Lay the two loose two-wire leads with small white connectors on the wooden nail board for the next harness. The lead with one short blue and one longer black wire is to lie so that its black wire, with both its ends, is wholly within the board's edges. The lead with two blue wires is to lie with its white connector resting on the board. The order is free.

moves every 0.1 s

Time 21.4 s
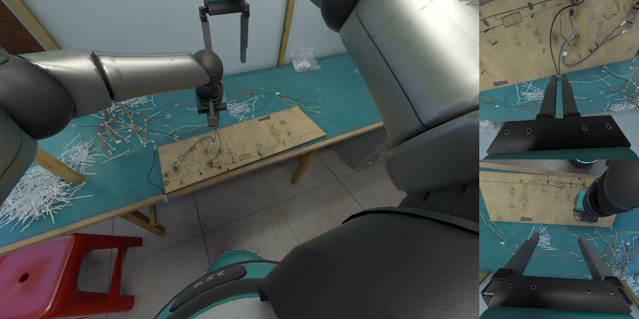C554 R492552368500600500407500464080e537509321 L478598356492594533403500476009e439526288

L515535512e523525503
L513533511e525523502
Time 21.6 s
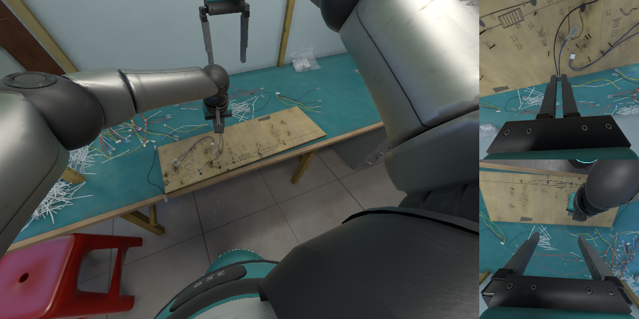C554 R492552368500600500407500464080e537509321 L482607360493594533402500479009e444532289

L510529508500501500500
L507526505
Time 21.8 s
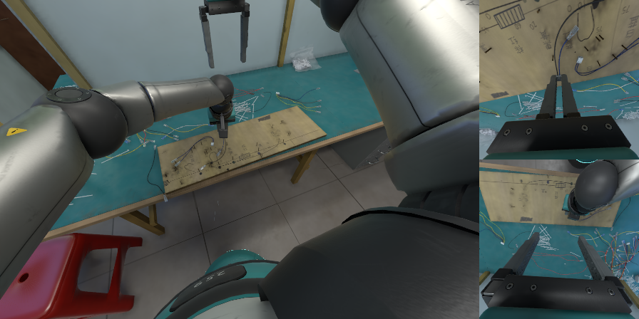C554 R492552368500600500407500464080e537509321 L484613361493594533402500479009e449536289

L503521502
L501517501
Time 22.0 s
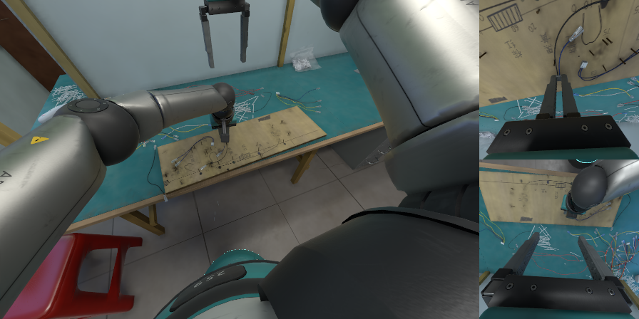C554 R492552368500600500407500464080e537509321 L485618362493594533402500479009e452540289

L500509500
L500503500
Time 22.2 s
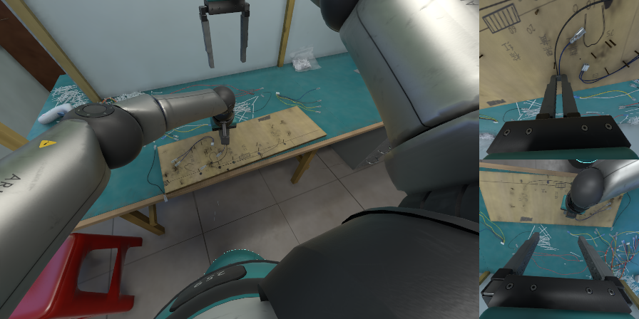C554 R492552368500600500407500464080e537509321 L485619362493594533402500480009e453541288

hold
R500500500
